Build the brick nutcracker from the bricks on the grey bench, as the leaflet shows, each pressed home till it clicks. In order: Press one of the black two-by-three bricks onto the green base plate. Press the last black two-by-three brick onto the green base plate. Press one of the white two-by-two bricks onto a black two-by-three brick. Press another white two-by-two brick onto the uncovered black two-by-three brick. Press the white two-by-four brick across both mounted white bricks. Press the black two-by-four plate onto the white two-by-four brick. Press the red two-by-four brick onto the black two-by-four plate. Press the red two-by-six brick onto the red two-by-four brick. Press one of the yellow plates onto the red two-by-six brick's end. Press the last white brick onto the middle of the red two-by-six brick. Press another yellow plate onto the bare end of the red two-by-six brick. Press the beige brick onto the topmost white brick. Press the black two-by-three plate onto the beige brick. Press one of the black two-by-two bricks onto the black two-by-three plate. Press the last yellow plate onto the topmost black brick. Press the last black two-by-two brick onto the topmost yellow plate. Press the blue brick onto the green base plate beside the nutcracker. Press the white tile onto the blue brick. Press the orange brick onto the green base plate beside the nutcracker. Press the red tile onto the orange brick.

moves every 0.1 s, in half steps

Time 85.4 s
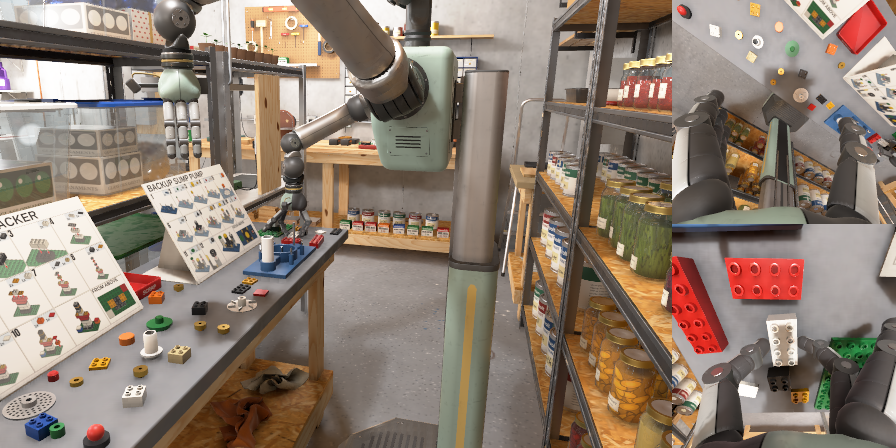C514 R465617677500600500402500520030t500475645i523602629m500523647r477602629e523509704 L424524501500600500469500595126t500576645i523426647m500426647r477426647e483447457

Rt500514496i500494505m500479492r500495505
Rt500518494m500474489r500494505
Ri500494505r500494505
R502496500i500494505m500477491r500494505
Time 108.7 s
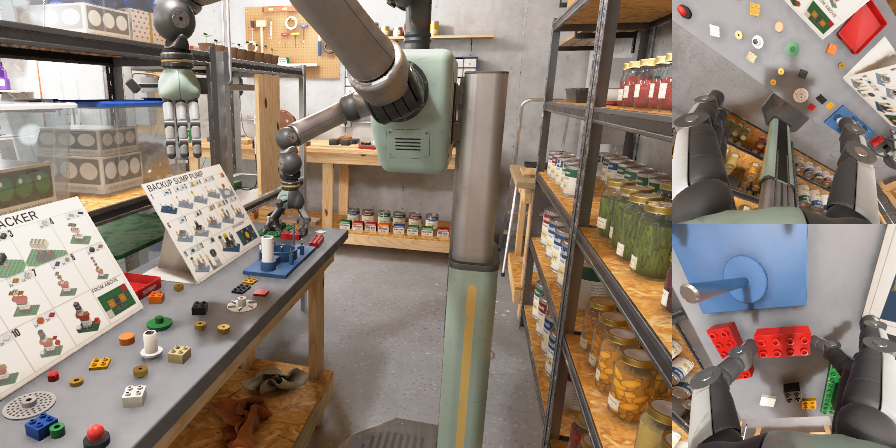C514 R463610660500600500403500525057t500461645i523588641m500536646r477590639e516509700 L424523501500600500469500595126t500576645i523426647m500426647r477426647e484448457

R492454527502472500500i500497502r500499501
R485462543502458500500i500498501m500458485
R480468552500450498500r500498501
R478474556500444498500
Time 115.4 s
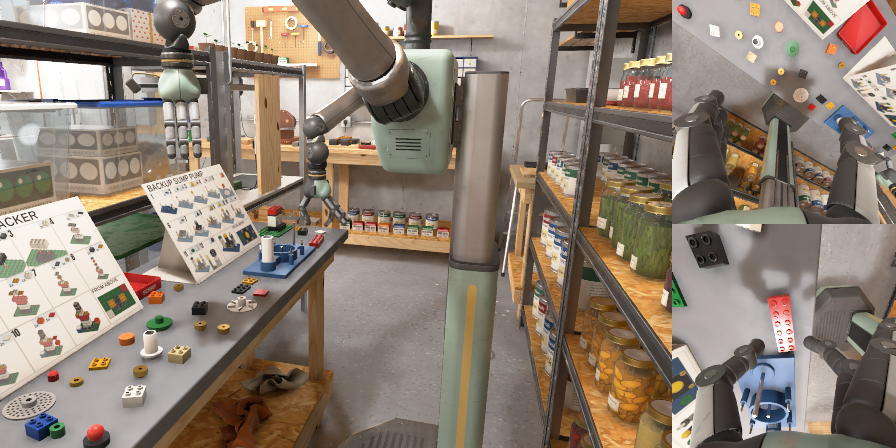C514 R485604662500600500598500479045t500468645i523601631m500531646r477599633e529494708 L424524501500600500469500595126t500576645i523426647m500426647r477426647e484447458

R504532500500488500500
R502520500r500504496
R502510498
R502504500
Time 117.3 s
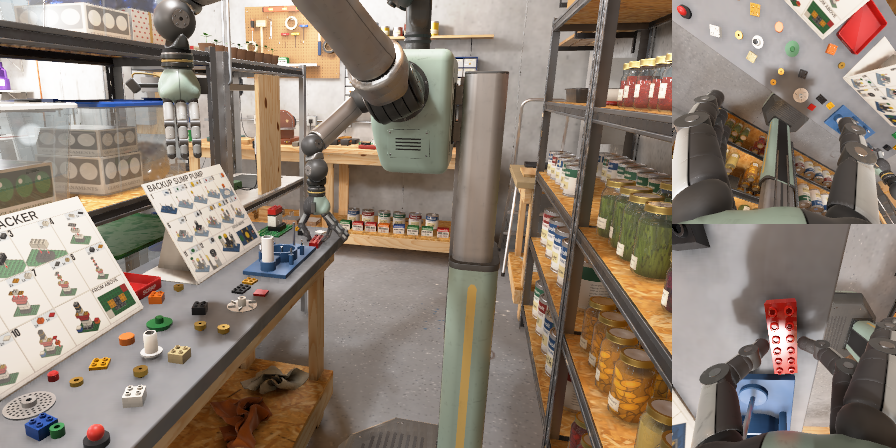C514 R485617661500600500599500484029t500475644i523599632m500521645r477600632e525502706 L424524501500600500469500595126t500576645i523426647m500426647r477426647e484447457

Rt500504501i500502498m500498501
Rt500506499i500503497m500492498r500503498
R502500500t500516495i500499500m500476491r500499500
Rt500523490i500496503m500465482r500495504
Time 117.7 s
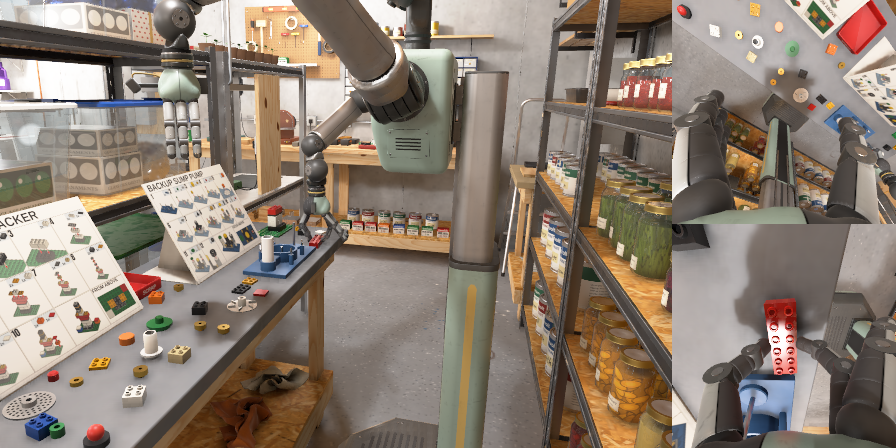C514 R485617661500600500599500484026t500477644i523597634m500520646r477599632e525502706 L424524501500600500469500595126t500576645i523426647m500426647r477426647e484447457

Rt500521491i500495504m500469485r500494505
R502496500t500520492i500496503m500471487r500494505
R502486500t500518493i500497502m500473488r500494505
R500472500t500521492m500469485r500493505
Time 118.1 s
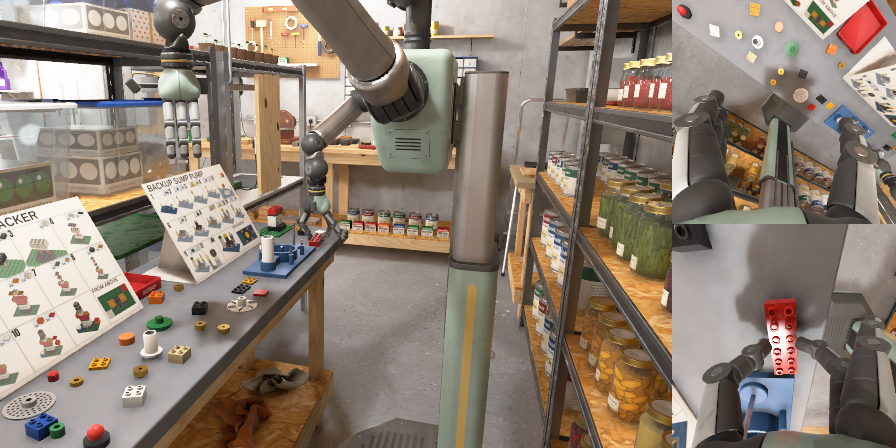C514 R485615661500600500599500484025t500477644i523589640m500520646r477592638e526501706 L424524501500600500469500595126t500576645i523426647m500426647r477426647e484447457

R498460502t500524490m500465482
R496454506i500501499m500464482r500497502
R481454521500502500500r500498501
R465456541500504500500
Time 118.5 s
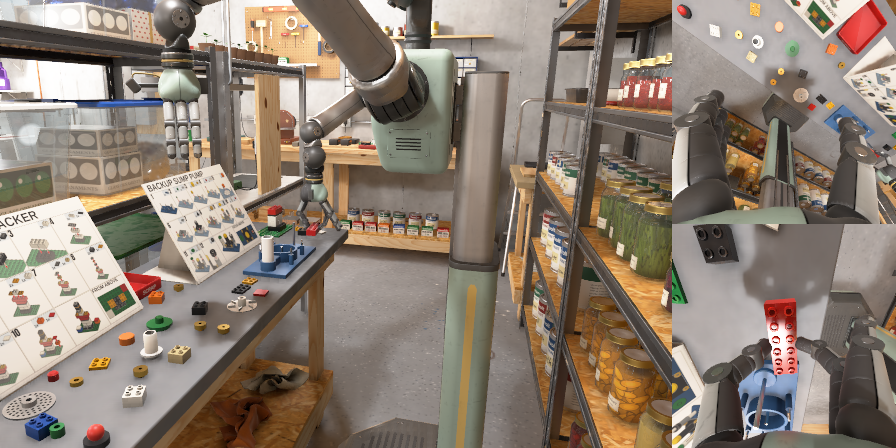C514 R481605665500600500599500483025t500477644i523585642m500520646r477588641e528497708 L424524501500600500469500595126t500576645i523426647m500426647r477426647e484447457

R450458556500504500500r500498501e498474498
R440460564500504500500m500464481r500497502e492472497
R435460571500506500500
R431460573502508500500
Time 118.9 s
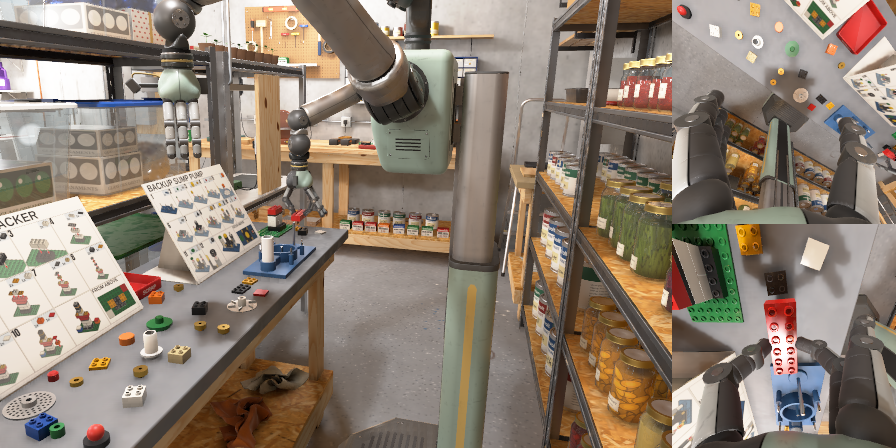C514 R468597679500600500598500479025t500477644i523584643m500520646r477585642e528491707 L424524501500600500469500595126t500576645i523426647m500426647r477426647e484447458

R433462571502508500500
R437462569502506500500r500501499
R442468562502504500500
R448472556502504502500
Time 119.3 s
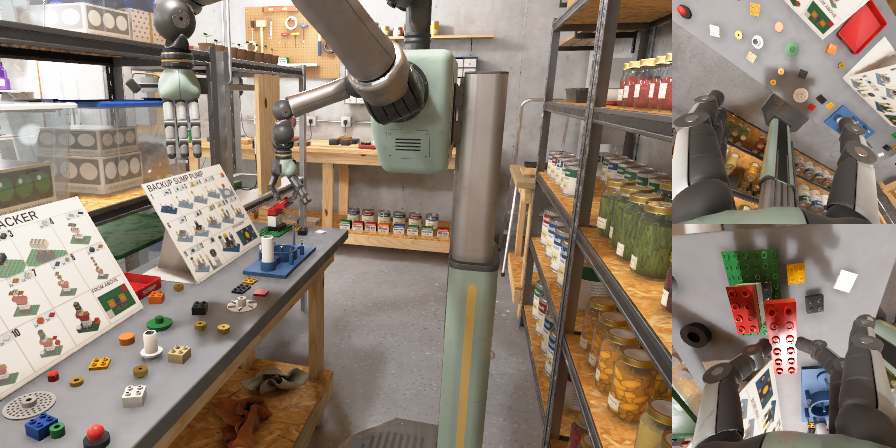C514 R453589694501600501597500474025t500477644i523584643m500520646r477585642e521489704 L424524501500600500469500595126t500576645i523426647m500426647r477426647e484447457

R455478549500504502500r500498501
R465482541500504500500
R474492530502502500500
R480500523r500497501e471498482
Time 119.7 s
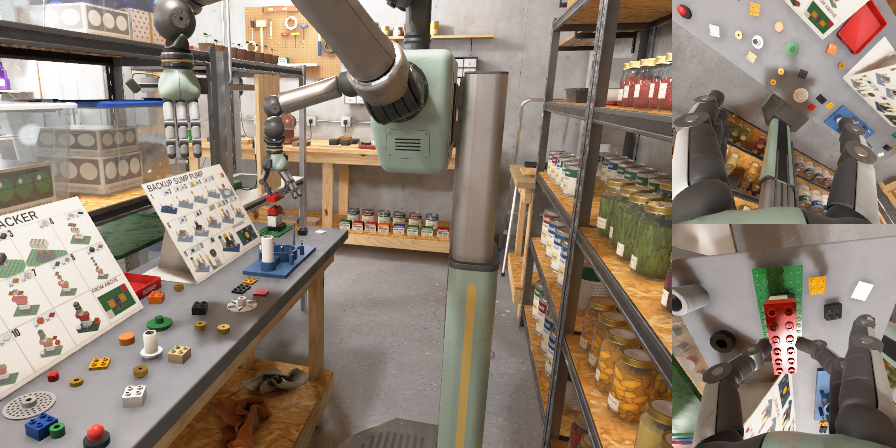C514 R446587701500600500596500473025t500477644i523584643m500520646r477584643e515488700 L424524501500600500469500595126t500576645i523426647m500426647r477426647e484447457

R491506513
R498508502
R504508500r500497501
R502504500
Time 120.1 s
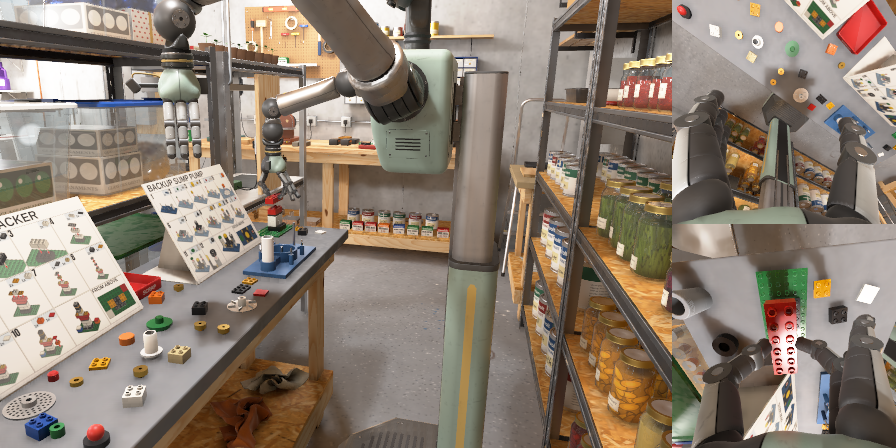C514 R444589703500600501596500472025t500477644i523584643m500520646r477580644e513488699 L424524501500600500469500595126t500576645i523426647m500426647r477426647e484447457

hold
hold
hold
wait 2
R504504498
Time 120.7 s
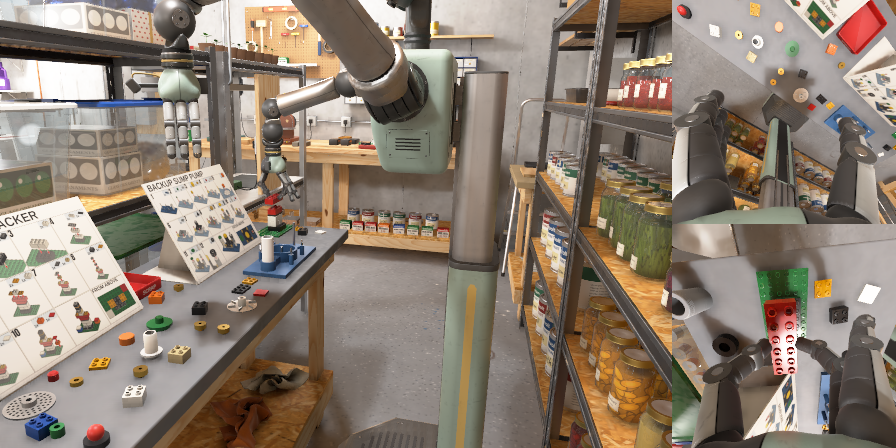C514 R444589703500600501596500472025t500477644i523584643m500520646r477579644e513488699 L424524501500600500469500595126t500576645i523426647m500426647r477426647e484447457

R504512498498502498500
R504516500
R502516500
R502514498
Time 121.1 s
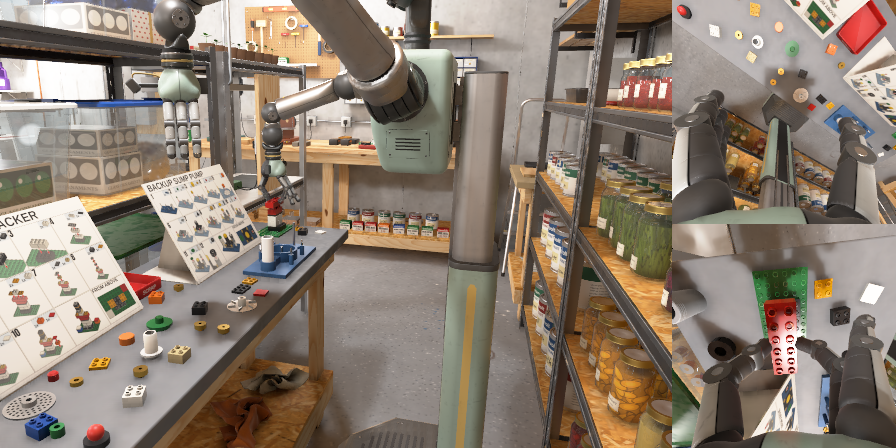C514 R444593703501600500596499472025t500477644i523584643m500520646r477579644e512490699 L424524501500600500469500595126t500576645i523426647m500426647r477426647e484447457

R502510498
R504506500
R504508500
R506518502
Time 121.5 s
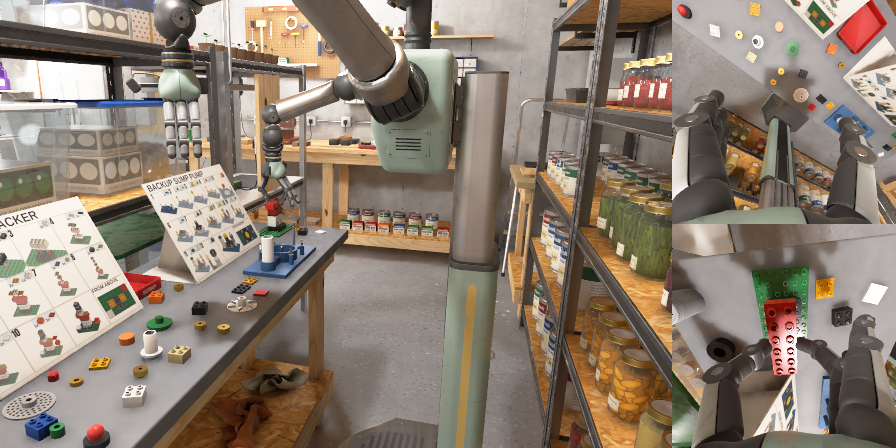C514 R444594703501600500596499472025t500477644i523584643m500520645r477579644e511491699 L425523501500600501469500595126t500576645i523426647m500426647r477426647e484447457

R508528503500500498500
R510534503500500496500
R512540505
R512540505
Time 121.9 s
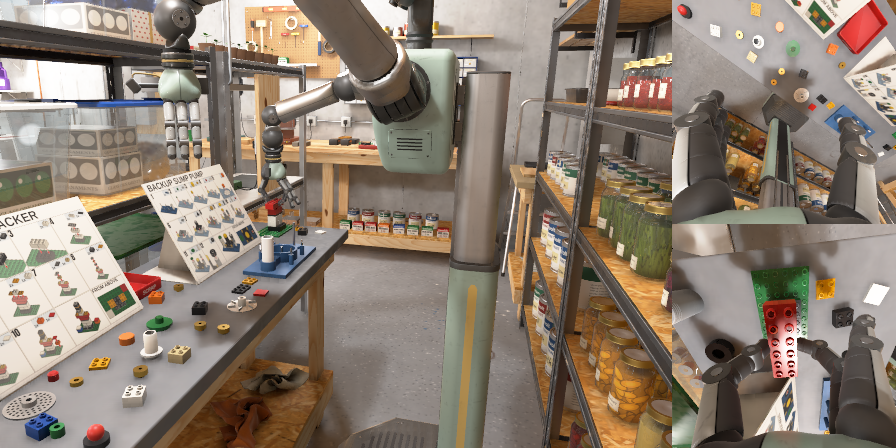C514 R444595703501600500596499472025t500477643i523584643m500519644r477579644e510492698 L425524500500600501469499595126t500576645i523426647m500426647r477426647e484447458

hold
R510532505m500465484r500499501
R510532505500500496500
hold
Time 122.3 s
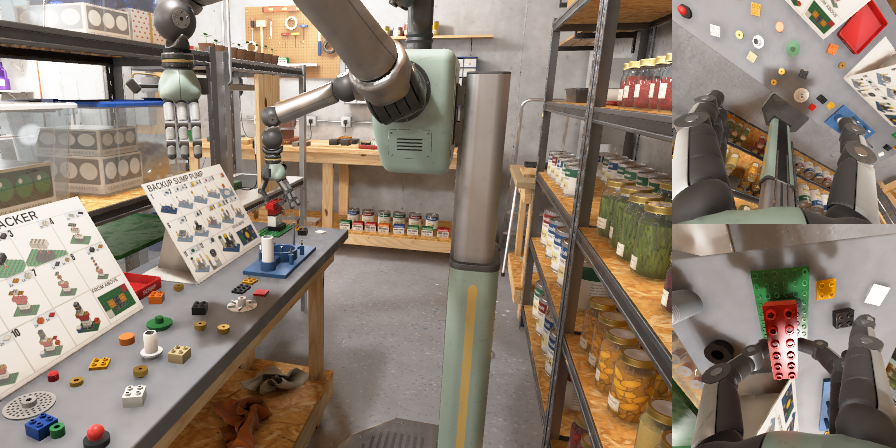C514 R444596703501600500596499472025t500477643i523584643m500519644r477578645e510493698 L425524501500600501469499595126t500576645i523426647m500426647r477426647e484447458

hold
R508512501500500498500
R504494500500500500500
R504494500
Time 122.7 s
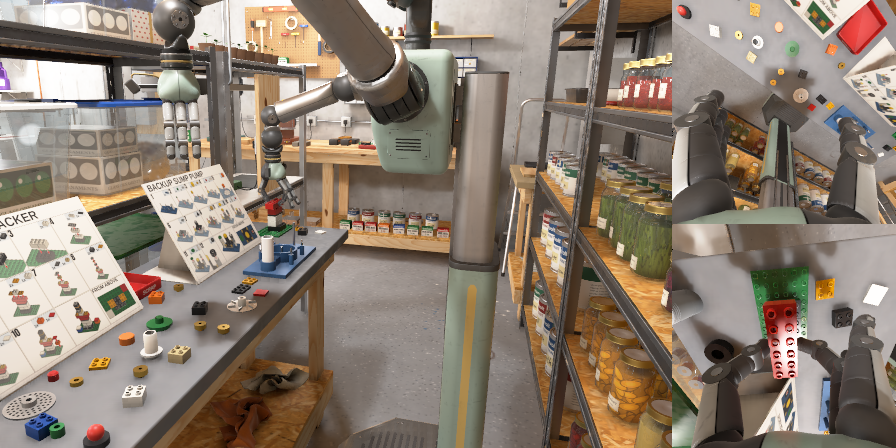C514 R444595703502600500596499472025t500477644i523584643m500520645r477578645e511492698 L424524502500600500469500595126t500576645i523426647m500426647r477426647e484447458

hold
hold
hold
hold
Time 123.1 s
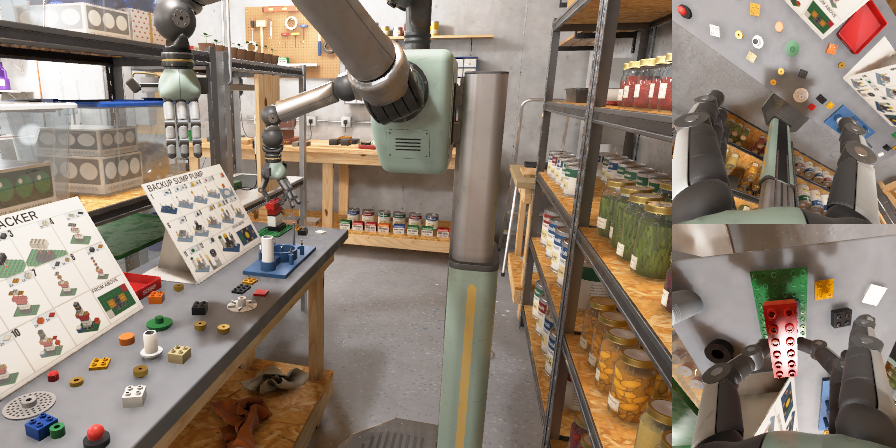C514 R445595703502600500596499472025t500477644i523584643m500520645r477578645e511492699 L425523501500600500469500595126t500576645i523426647m500426647r477426647e484447457

Rm500464481
hold
R502498500
R502496500
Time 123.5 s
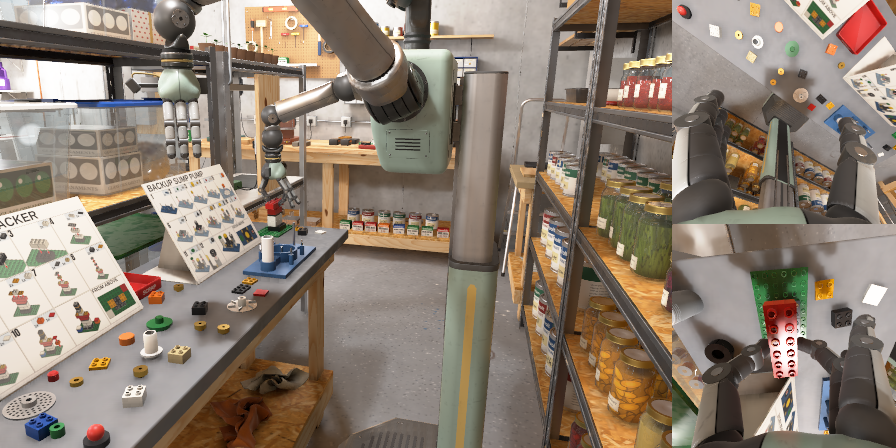C514 R445595703502600500596498472025t500477644i523584643m500520645r477578645e511492698 L424524501500600500469500595126t500576645i523426647m500426647r477426647e484447457

R502494498
R502494498
R500496500500500498500
R500498500500500494500
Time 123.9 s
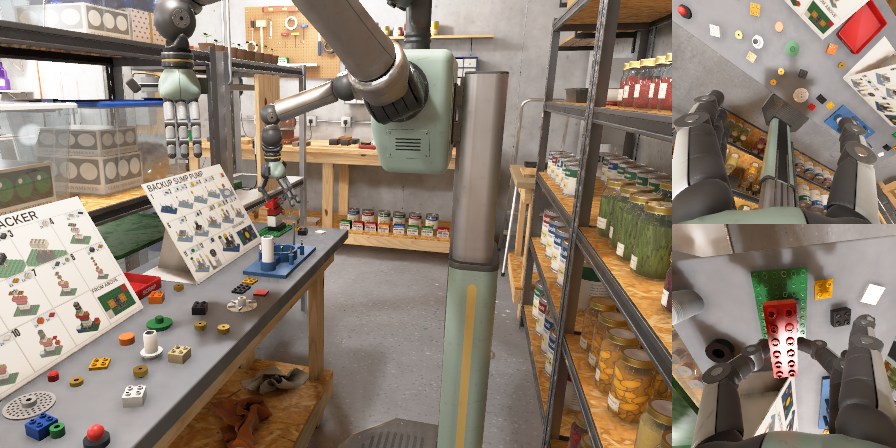C514 R444594703502600500596498472025t500477644i523584643m500520645r477578645e511491698 L424523501500600500469500595126t500576645i523426647m500426647r477426647e484447457

hold
hold
hold
hold
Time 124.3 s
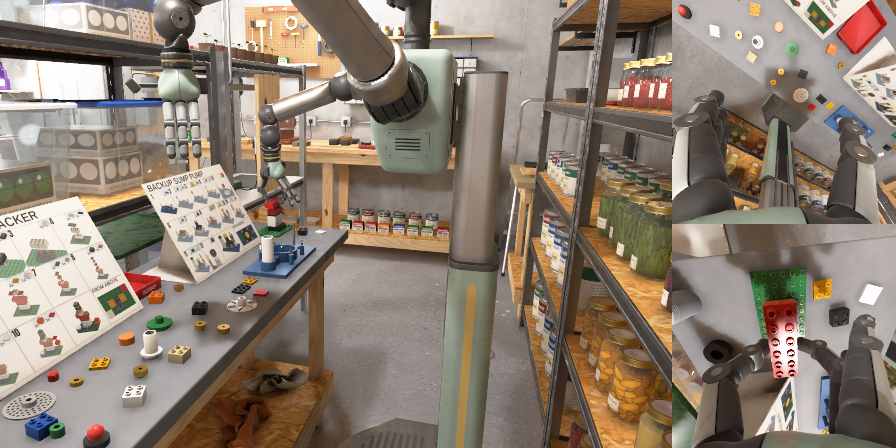C514 R444594703504600500596496472025t500477644i523584643m500520645r477578645e509491697 L424524501500600500469500595126t500576645i523426647m500426647r477426647e484447457

hold
R502498500498502500500
hold
R502502500
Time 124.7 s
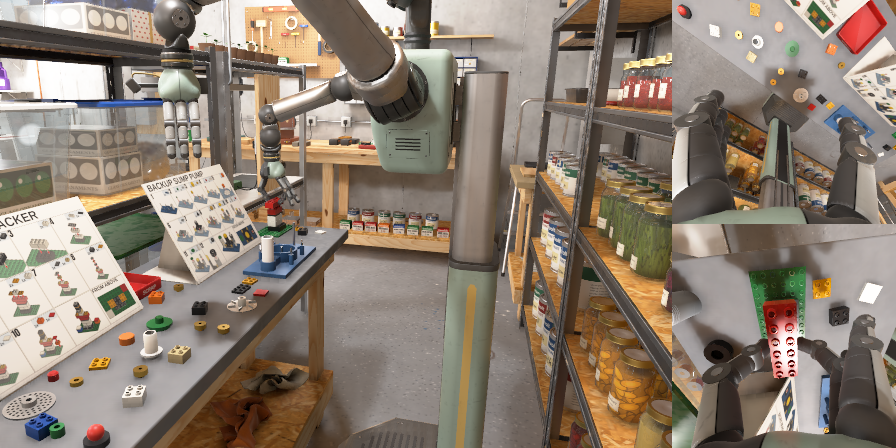C514 R444594703504600499596496471025t500477644i523584643m500520645r477578645e509491697 L424524501500600500469500595126t500576645i523426647m500426647r477426647e484447457

R504504500
R504504500
R502502500
R502504500
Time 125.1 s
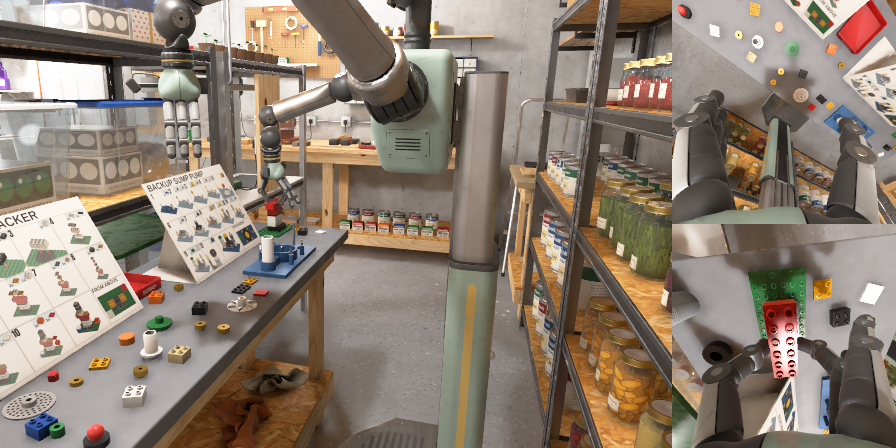C514 R444595703504600499596496471025t500477644i523584643m500520645r477578645e509492697 L424523501500600500469500595126t500576645i523426647m500426647r477426647e484447457

R504508500
R506518502500500498500
R508528503500500496500
R510534503
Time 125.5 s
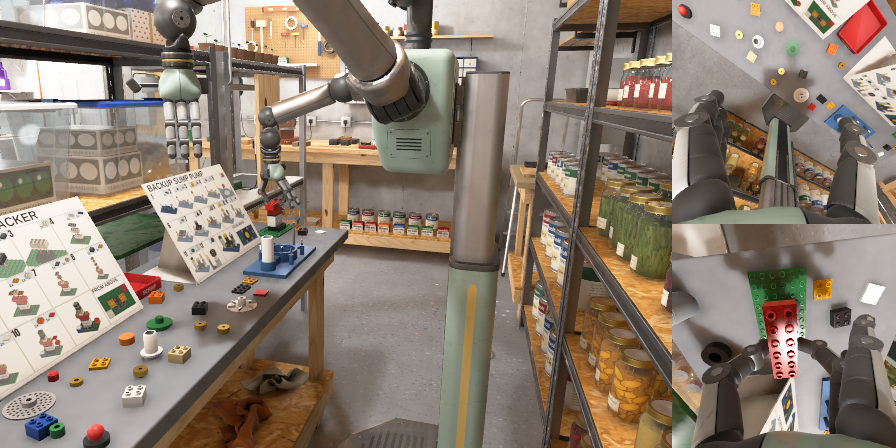C514 R444596703505600499596495471025t500477644i523584643m500519645r477578645e508493696 L425524501500600501469499595126t500576645i523426647m500426647r477426647e484447457

R510540505
R512536505
hold
hold
